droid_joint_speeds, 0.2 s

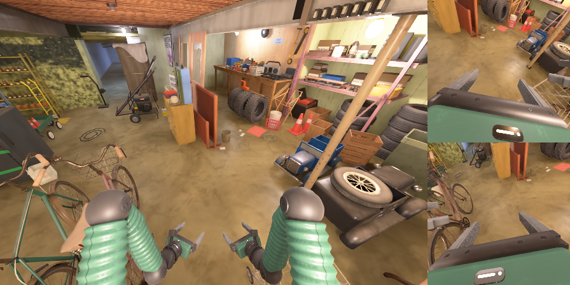R joints 6 52 5 145 -22 -69 168, 466 -108 1065, 75 35 -57, 42 -91 0, 105. L joints 16 53 13 146 -21 -66 160, 465 111 1065, 74 -34 -57, -41 -91 0, 105. Torso joints 855. Base. Head 0 35. Camera 121 -1 1860, 82 0 -57, 0 -100 0

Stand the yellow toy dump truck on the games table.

[0.00, 0.00, 0.00, 0.02, 0.00, -0.02, -0.01, 0.05, 0.00, 0.00, 0.00, 0.02, 0.01, -0.02, -0.01, 0.04, 0.000, 0.308, 0.013, 0.03, 0.00, 0.00]
